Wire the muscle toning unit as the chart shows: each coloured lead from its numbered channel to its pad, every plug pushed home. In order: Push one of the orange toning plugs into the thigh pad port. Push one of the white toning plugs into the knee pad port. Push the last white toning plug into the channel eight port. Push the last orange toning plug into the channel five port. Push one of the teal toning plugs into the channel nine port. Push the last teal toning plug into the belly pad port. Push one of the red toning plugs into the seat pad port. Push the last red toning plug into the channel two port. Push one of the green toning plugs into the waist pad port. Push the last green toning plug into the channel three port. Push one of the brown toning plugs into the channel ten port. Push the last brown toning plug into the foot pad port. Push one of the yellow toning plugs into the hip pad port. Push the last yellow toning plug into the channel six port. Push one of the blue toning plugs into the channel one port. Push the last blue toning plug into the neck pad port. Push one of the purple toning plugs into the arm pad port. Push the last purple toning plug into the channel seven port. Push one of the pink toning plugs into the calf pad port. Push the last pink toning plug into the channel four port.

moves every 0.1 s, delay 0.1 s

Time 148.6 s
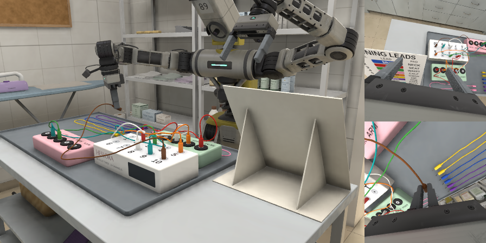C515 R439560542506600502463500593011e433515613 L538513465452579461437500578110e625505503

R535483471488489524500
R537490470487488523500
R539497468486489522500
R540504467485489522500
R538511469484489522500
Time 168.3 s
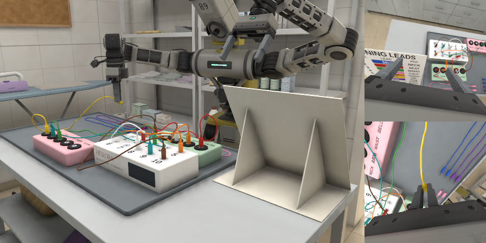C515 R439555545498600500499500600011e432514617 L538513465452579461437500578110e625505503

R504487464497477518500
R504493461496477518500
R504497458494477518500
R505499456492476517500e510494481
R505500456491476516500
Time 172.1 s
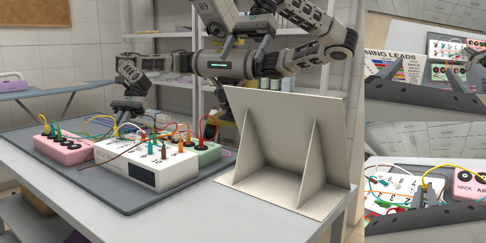C515 R447568487471556423407500536011e439525596 L538513465452579461437500578110e625505503

R500507500
R501509500
R500512500
R500515501
R499517502503500499500
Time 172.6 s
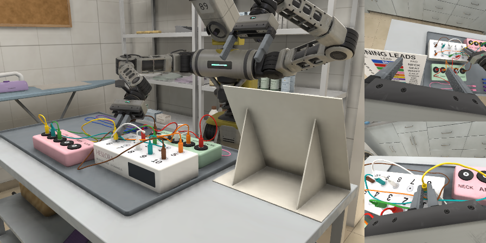C515 R447571486470555422407500536011e439527596 L538513466452579461437500578110e625505503

R499518502
R499519503504501498500
R500516504
R500509503503501499500
R500502501502500500500
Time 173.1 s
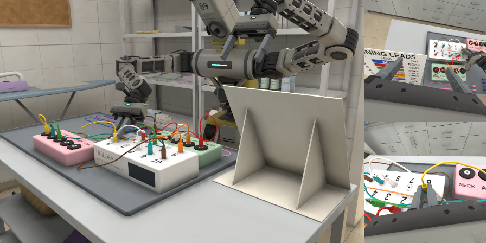C515 R447573486470555422407500536011e439529596 L538513466452579461437500578110e625505503

R500499501
R500497501
hold
hold
R500504502501500500500e500498500
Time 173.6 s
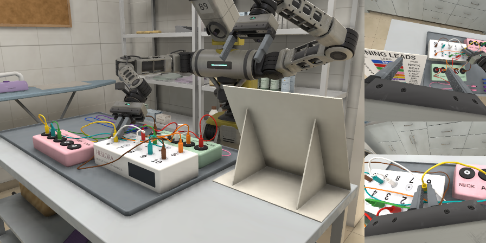C515 R447573486470556423407500536011e439528596 L538513465452579461437500578110e625505503

R499511502502500499500e501500498
R499514503503501499500
R499515504
R500509503502501499500
R500503501501500499510
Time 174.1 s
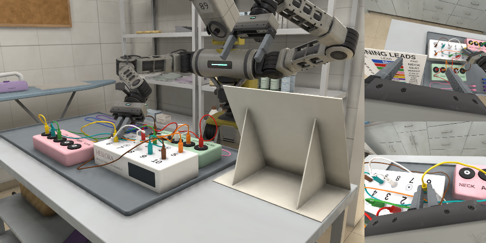C515 R447573486470555422407500536011e439528595 L538513466452579461437500578110e625505503

R500502501
hold
R500499500
R501498501
R503493507
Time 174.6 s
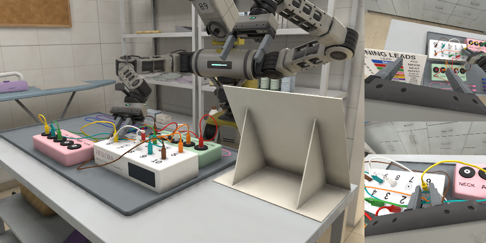C515 R447573487471556423407500536021e439528596 L538513465452579461437500578110e625505503

R505486514501501500500
R505478518506504498500
R503472519512507495496
R502467517517511491500e507466493
R500468518520515489500e512465487
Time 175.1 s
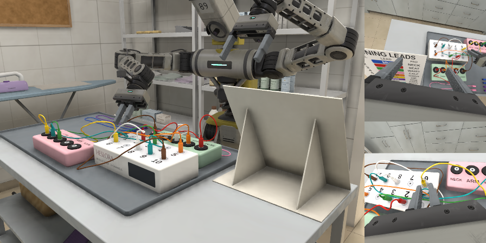C515 R448563495468566432410500543017e438521598 L538513465452579461437500578110e625505503

R500474524520518487500
R499482530519519486500
R498489534517521486500
R497491535515522486500
R496495537513523486500
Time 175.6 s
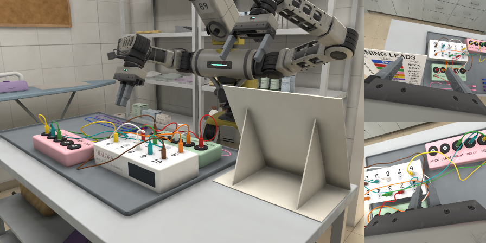C515 R448553507469589466426501568017e442509594 L538513465452579461437500578110e625505503

R496497539510525486500
R496499541508526486500
R496500542507526486500
R496500542505526487500
R496501542504527487500
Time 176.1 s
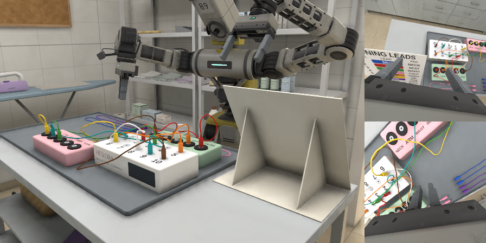C515 R445551530487599495468501595017e439508601 L538513465452579461437500578110e625505503

R496502541502527488500
R496504540501528489500
R497505539500528490500
R497507538499528491500
R497510535498528492500e496507545
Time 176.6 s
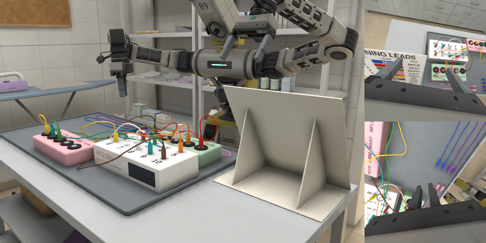C515 R443552552506600498518501598017e432512620 L538513465452579461437500578110e625505503

R497515532498529493500e498511545
R498522528497529493500e500516541
R498528522497528494500e502516537
R498526514497522496500e503512526
R499519507498514498500e503506517
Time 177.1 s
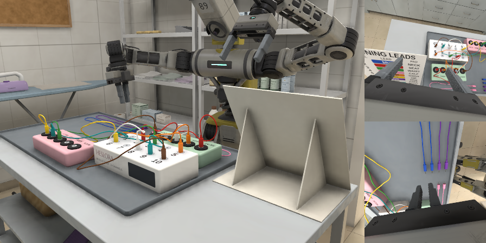C515 R442563566515598487564500577017e431518643 L538513466452579461437500578110e625505503

R500510502499507499500e501504507
R500503500e500503500
Re500500499
hold
hold
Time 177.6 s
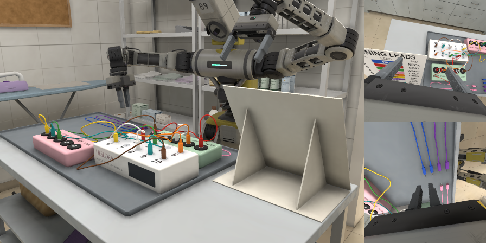C515 R441567567515598485571500570017e431521647 L538514465452579461437500578110e625505503

hold
R500510500495500495500
R500520500490500490500
R499525501488500488500
R500524501487499488500
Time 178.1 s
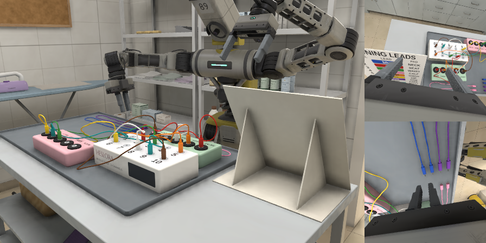C515 R441572567524594476571500570017e432523651 L538513465452579461437500578110e625505503

R500524500487499488500
R499524500487500487500
R499525501487500487500
R499524501488500489500
R499522500492500494500
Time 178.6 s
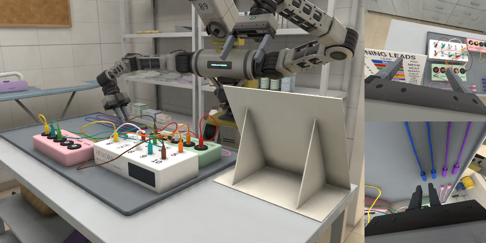C515 R441585568545578457570499571017e435529660 L538513465452579461437500578110e625505503

R500519500497500498500
R501513500
R500507500
hold
R500501500500500500483
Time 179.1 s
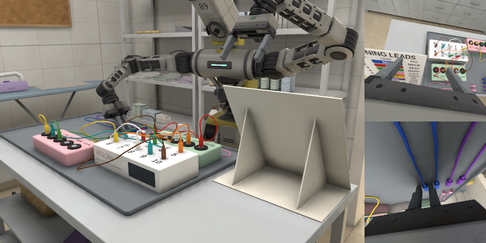C515 R441593568548574453570500571017e435531660 L538513465452579461437500578110e625505503

hold
hold
hold
R500498500
R500492500501497501500
R500482498502493502500
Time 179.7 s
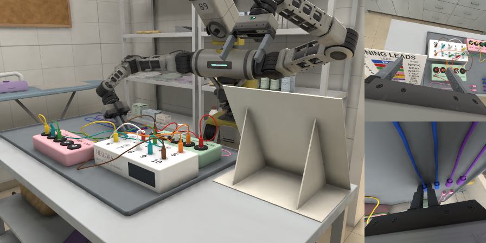C515 R441593568548574453570500571011e435531660 L538513465452579461437500578110e625505503

R502467492504486505500
R503455487507478509500e488487468
R503447482508474512500e488480455
R504446480508474514500
R505453475507475517500
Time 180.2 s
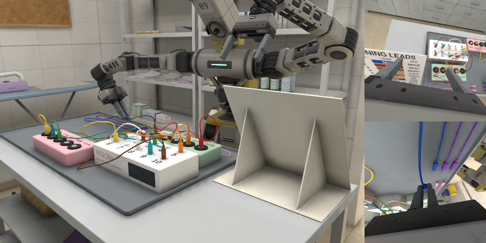C515 R442577564549582471551501586011e431526647 L538513466452579461437500578110e625505503

R506462468506477519500
R507470462505479521500
R508476458504480522500
R509482454502481524500
R509488451500482525500
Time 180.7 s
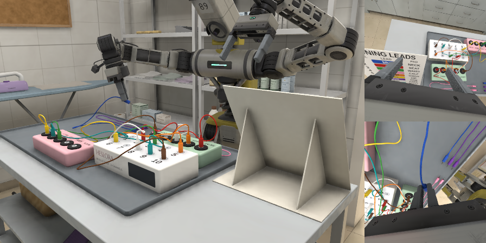C515 R446555545521598499506500600011e432512617 L538513465452579461437500578110e625505503

R510494447497484526500
R510499445496485527500
R510502444494486527500
R510505445493488527500
R509508449492489528500
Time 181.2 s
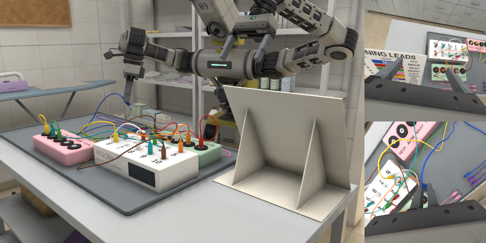C515 R451551518475597495477499597011e447504590 L538513465452579461437500578110e625505503

R508512455491490528500e529499471
R505522470490491526500
R502529485490493523500
R500530495493495515500
R500524498497498507500
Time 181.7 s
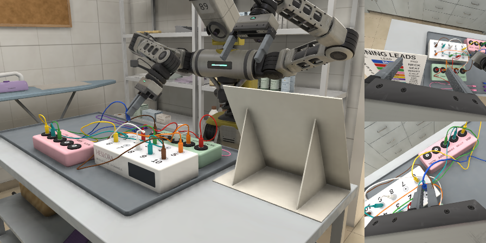C515 R455560499436572473461499592011e459505577 L538513465452579461437500578110e625505503

R500514500
hold
R500501501
hold
hold
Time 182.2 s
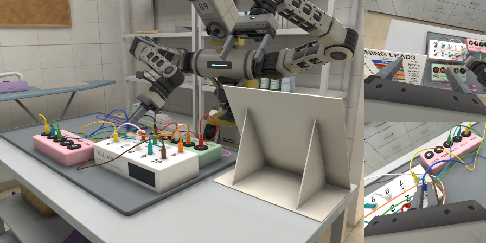C515 R455566498432567470460500592011e460508575 L538513465452579461437500578110e625505503

hold
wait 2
R506502500
R511505500499500500500
R509506500
R503505500
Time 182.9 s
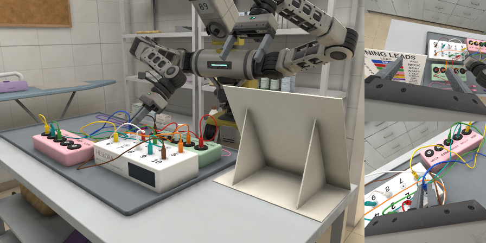C515 R458567498432567470460500592011e461509574 L538513465452579461437500578110e625505503

R500506500
R500508500
R500511500
R500514501501499499500
R500515501502499498500
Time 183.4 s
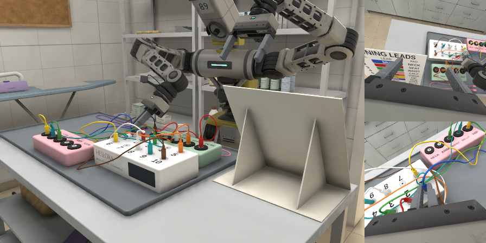C515 R458570498431566470460501592011e461510574 L538513466452579461437500578110e625505503

R501515501
R502515501503500497500
R502512502
R501507501502500498500
R500502501501500499500
